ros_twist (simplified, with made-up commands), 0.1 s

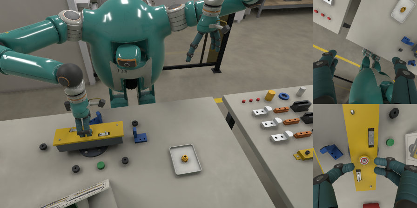R 437 -200 960, 4 0 -100, 100 -1 4, 41, tips 0 -31 131, 12 27 130, -12 27 131. L 300 270 1152, 1 0 -100, 42 -91 1, 126, tips 0 75 145, 12 -74 147, -12 -74 147. Base. Camera 939 -50 1548, -69 15 -70, 20 98 2

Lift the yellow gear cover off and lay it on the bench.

right_twist: {linear: {x: 0.002, y: 0.000, z: -0.095}, angular: {x: -0.02, y: -0.09, z: 0.00}}
right_gripper: {position: 0.041}
right_thumb: {thumb_x: 0.000, thumb_y: -0.022, thumb_z: 0.016}
right_index: {index_x: 0.000, index_y: -0.017, index_z: -0.002}
right_middle: {middle_x: 0.000, middle_y: -0.013, middle_z: 0.000}
left_twist: {linear: {x: 0.000, y: 0.000, z: 0.000}, angular: {x: 0.00, y: 0.00, z: 0.00}}
left_gripper: {position: 0.126}
left_thumb: {thumb_x: 0.000, thumb_y: 0.000, thumb_z: 0.000}
left_index: {index_x: 0.000, index_y: 0.000, index_z: 0.000}
left_middle: {middle_x: 0.000, middle_y: 0.000, middle_z: 0.000}
cmd_vel: {linear: {x: 0.000, y: 0.000}, angular: {z: 0.00}}
